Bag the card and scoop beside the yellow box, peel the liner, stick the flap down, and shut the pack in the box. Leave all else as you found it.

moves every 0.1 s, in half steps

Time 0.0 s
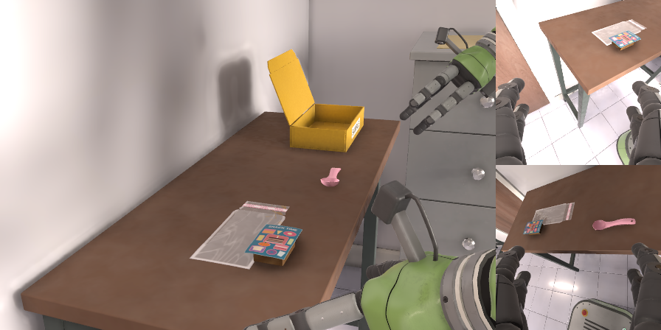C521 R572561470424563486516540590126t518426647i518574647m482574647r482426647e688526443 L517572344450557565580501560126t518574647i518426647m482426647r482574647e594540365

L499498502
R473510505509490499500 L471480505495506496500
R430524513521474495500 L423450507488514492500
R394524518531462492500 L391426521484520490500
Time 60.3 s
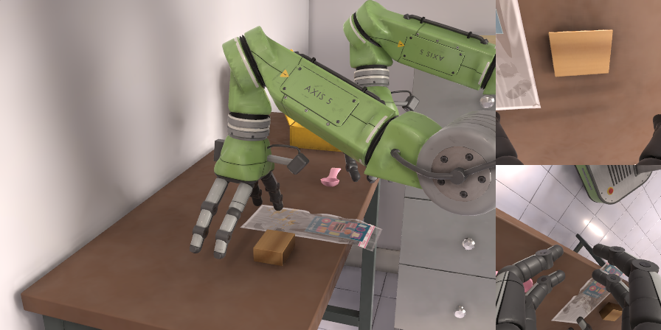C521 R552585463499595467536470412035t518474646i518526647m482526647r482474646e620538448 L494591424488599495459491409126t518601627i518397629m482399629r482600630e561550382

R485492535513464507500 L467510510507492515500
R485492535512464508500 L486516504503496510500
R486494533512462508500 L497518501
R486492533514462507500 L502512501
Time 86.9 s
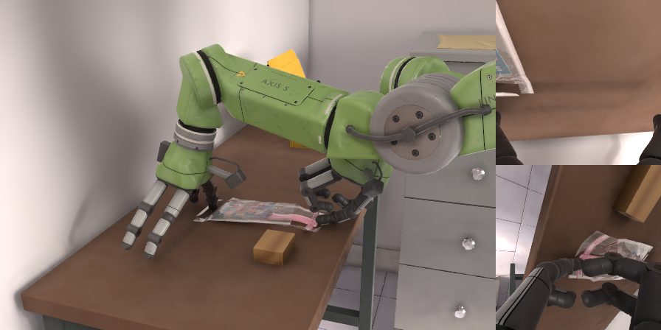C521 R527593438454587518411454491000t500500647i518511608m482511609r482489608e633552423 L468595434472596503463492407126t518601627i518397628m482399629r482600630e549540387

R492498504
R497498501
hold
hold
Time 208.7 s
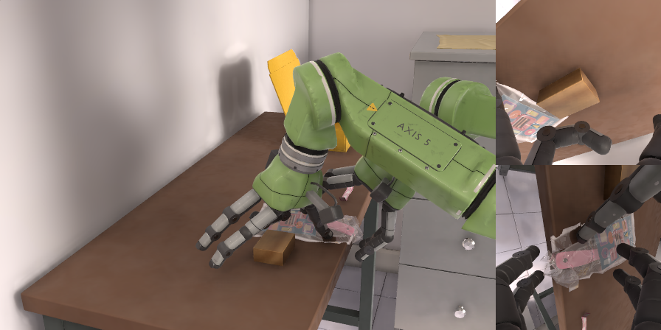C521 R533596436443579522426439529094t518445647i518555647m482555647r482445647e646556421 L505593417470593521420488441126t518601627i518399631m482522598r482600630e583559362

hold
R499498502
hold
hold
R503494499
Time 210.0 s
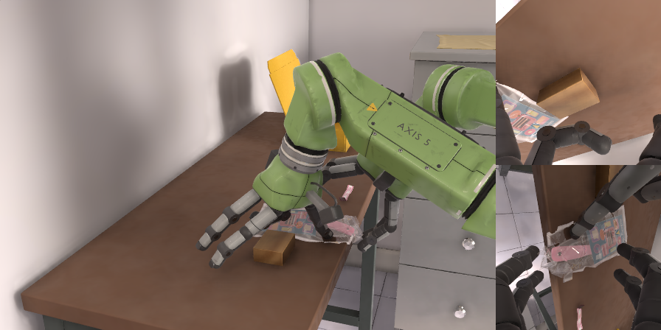C521 R534591435443579522427439529095t518445647i518556647m482555647r482445647e646555421 L505593417470593521420488441126t518601627i518399631m482522598r482600630e583559362

R504484499
R503484499
R502486501
R502490501
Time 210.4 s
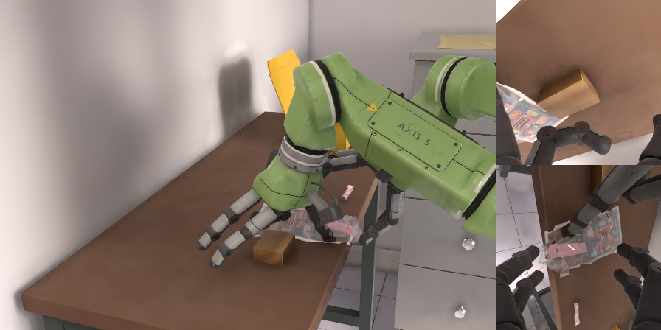C521 R534588435443579522427439529095t518445647i518556647m482555647r482445647e646554421 L505593417470593521420488441126t518601627i518399631m482522598r482600630e583559362

R502496501
hold
hold
R507502498
R513508498
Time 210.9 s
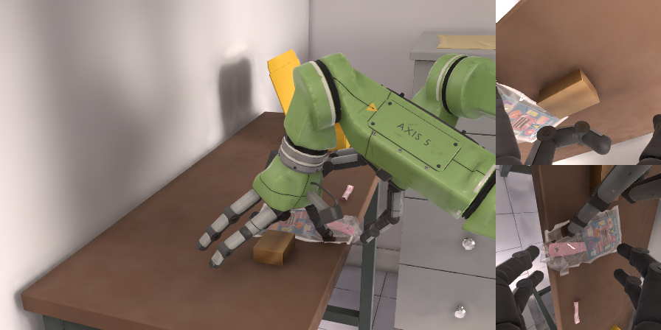C521 R535588435443579522426439529095t518445647i518556647m482555647r482445647e646554421 L505593417470593521420488441126t518601627i518399631m482522598r482600630e583559362

R513516498
R508522501
R502524501
R500526500
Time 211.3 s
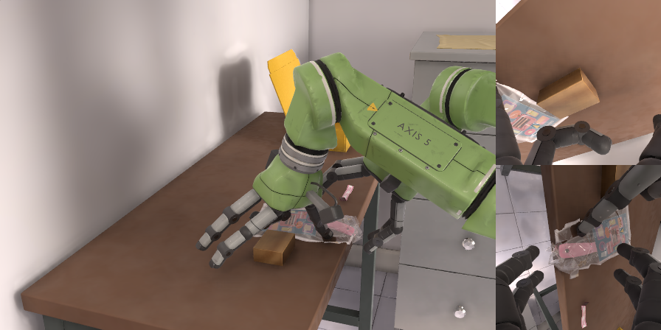C521 R536592435443579522426439529095t518445647i518556647m482555647r482445647e648556421 L505593417470593521420488441126t518601627i518399631m482522598r482600630e583559362

R498520499
R495512502
R490504505
R487500506
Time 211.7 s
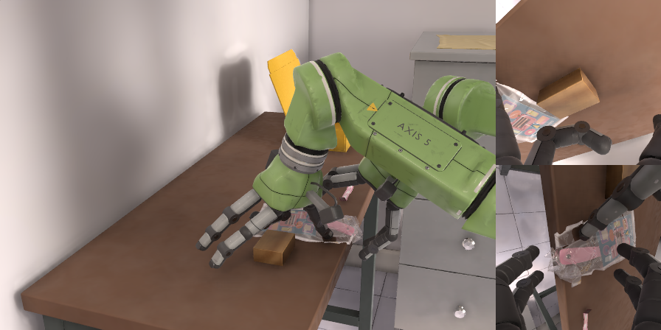C521 R534595436443579522427439529095t518445647i518556647m482555647r482445647e647556421 L505593417470593521420488441126t518601627i518399631m482522598r482600630e583559362

R487500506
R488496504
R494494504
R499490502
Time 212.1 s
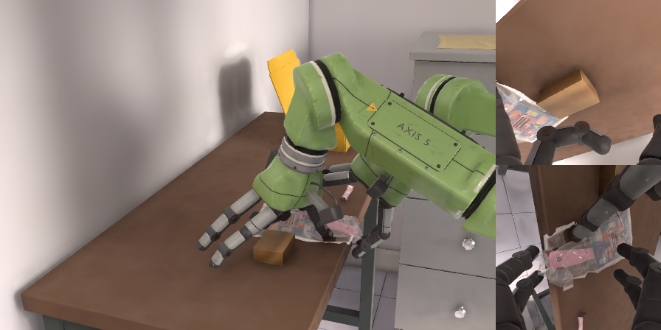C521 R532595437443579522426439529095t518445647i518556647m482555647r482445647e644556422 L505593417470593521420488441126t518601627i518399631m482522598r482600630e583559362

R500488500
R500488500
R502486501
R502486501
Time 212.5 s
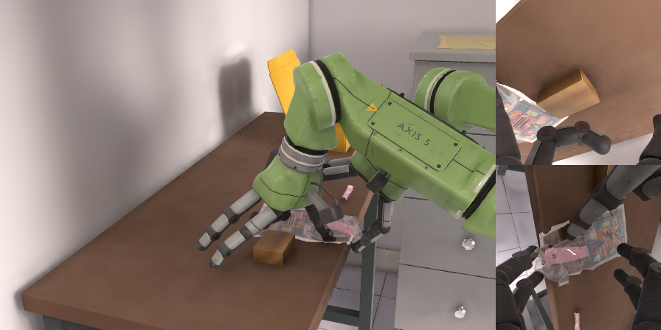C521 R532592437443579522427439529095t518445647i518556647m482555647r482445647e644555422 L505593417470593521420488441126t518601627i518399631m482522598r482600630e583559362

R503488499
R503490499
R503492499
hold
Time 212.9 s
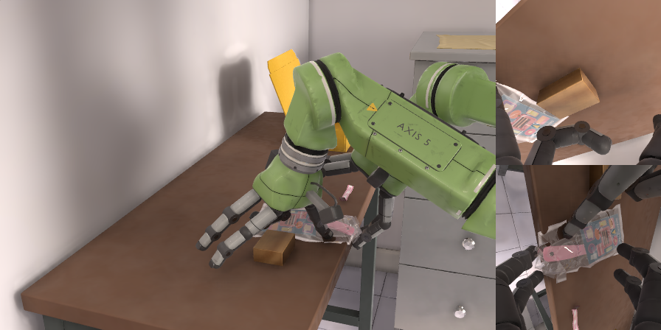C521 R532590436443579522426439529095t518445647i518556647m482555647r482445647e644555422 L505593417470593521420488441126t518601627i518399631m482522598r482600630e583559362

hold
hold
R502494501
R502490501
R504490499
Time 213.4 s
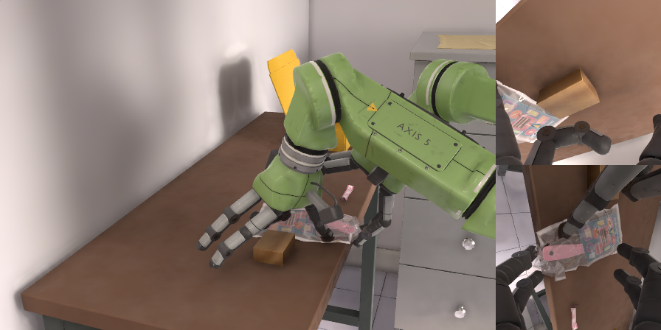C521 R532589437443579522427439529095t518444647i518556647m482555647r482445647e644554422 L505593417470593521420488441126t518601627i518399631m482522598r482600630e583559362

R504490499
R505490498
R505490498
R507490498
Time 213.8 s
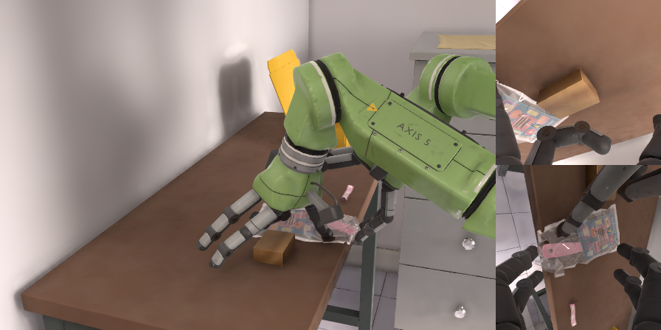C521 R533587436443579522427439529095t518444647i518556647m482555647r482445647e644554422 L505593417470593521420488441126t518601627i518399631m482522598r482600630e583559362

R507490498
R504494499
hold
hold
R510502495e507512498 Le502500501
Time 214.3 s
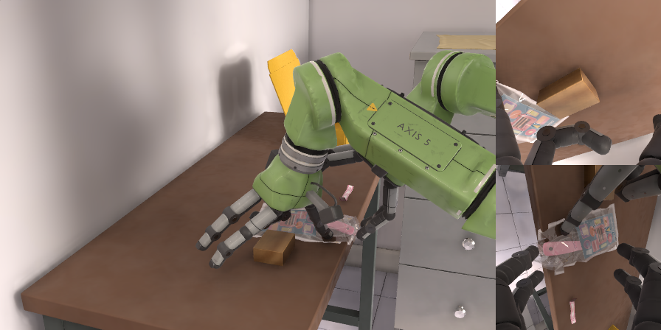C521 R533587436443579522427439529095t518444647i518556647m482555647r482445647e645554422 L505593417470593521420488441126t518601627i518399631m482522598r482600630e583559362

R520506492 L503502497
R527508490 L506502496
R524508492 L507502492
R517514493e511502500 L507502492e508512496
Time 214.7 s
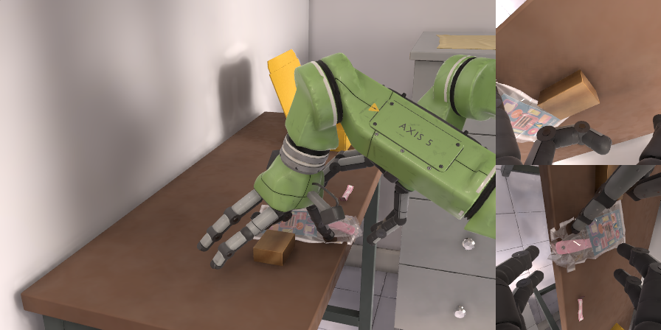C521 R538588434443579522427439529095t518444647i518556647m482555647r482445647e649556421 L505593416470593521420488441126t518601627i518399631m482522598r482600630e584559362

R510518495e511506500 L507502492e503508499
R507522498e504504499 L507502492e508508496
R506526500 L508502490
R504526499 L510502491
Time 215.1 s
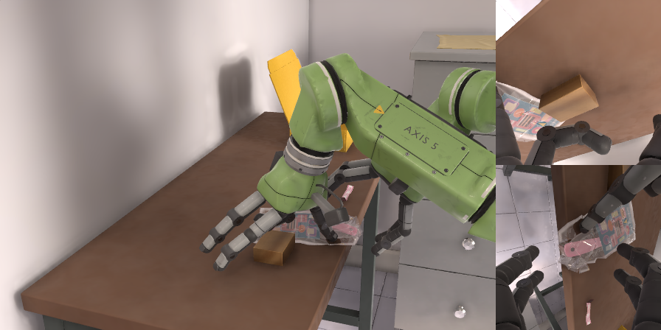C521 R539593434443579522426439529095t518444647i518556647m482555647r482445647e651557421 L506593415470593521420488441126t518601627i518399631m482522598r482600630e585561361

R504524499 L510502491
R503514499
hold
hold
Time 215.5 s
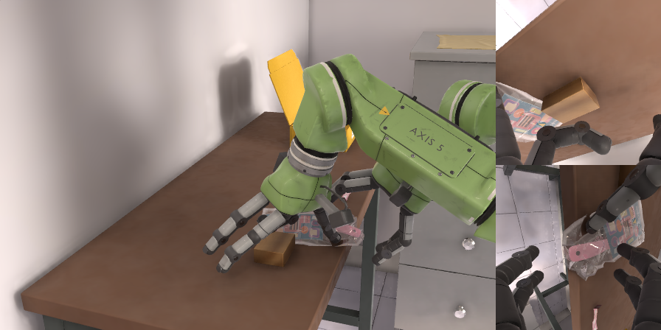C521 R539596434443579522426439529095t518444647i518556647m482555647r482445647e652558421 L507593414470593521420488441126t518601627i518399631m482522598r482600630e586561360

hold
hold
hold
R500498500
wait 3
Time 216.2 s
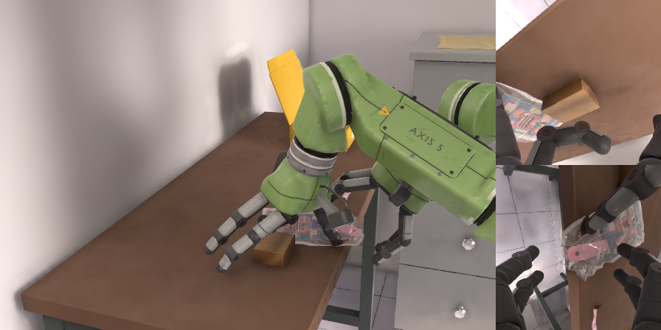C521 R539596434443579522426439529095t518444647i518556647m482555647r482445647e651558421 L507593414470593521420488441126t518601627i518399631m482522598r482600630e586561360

R502484501
R502472501
R504466501
R504468501
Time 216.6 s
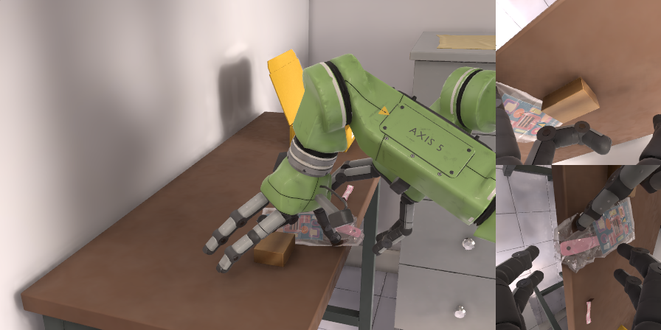C521 R539591434443579522427439529095t518444647i518556647m482555647r482445647e651557421 L507593414470593521420488441126t518601627i518399631m482522598r482600630e586561360

R499470502
R495474502
R490480503
R489486502
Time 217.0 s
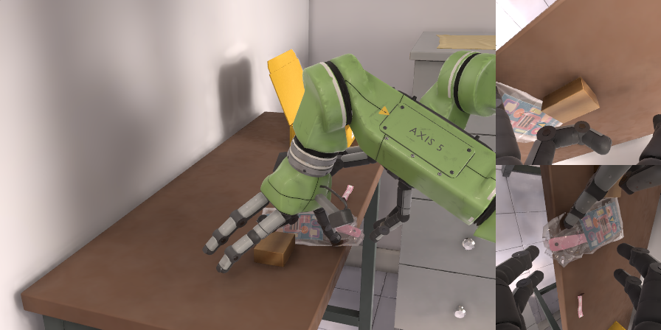C521 R538587435443579522427439529095t518444647i518556647m482555647r482445647e649555421 L507593414470593521420488441126t518601627i518399631m482522598r482600630e586561360

R489492500
R491496501
R494498500
R494500500
